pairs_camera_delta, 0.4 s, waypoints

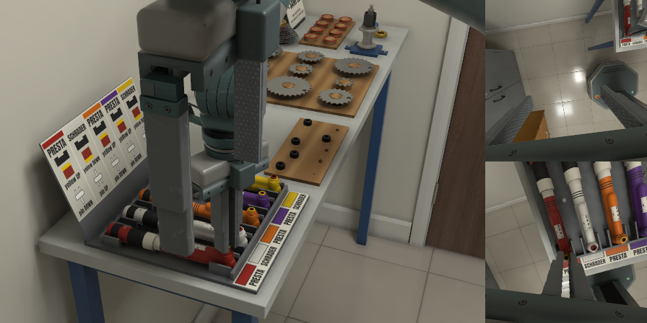R -25 124 985, -1 85 53, 74 -35 58, 11. L -21 22 515, 0 85 53, 38 -49 79, 128. Base. Camera 1542, 1 -85 -53

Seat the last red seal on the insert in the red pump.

R: position x=+0 y=+5 z=+3 rotation rx=-0.1 ry=+11.8 rz=+7.3 grip=-11 | L: position x=+0 y=+0 z=+0 rotation rx=+0.0 ry=+0.0 rz=+0.1 | base forward=+0 left=+0 turn_left=+0.0
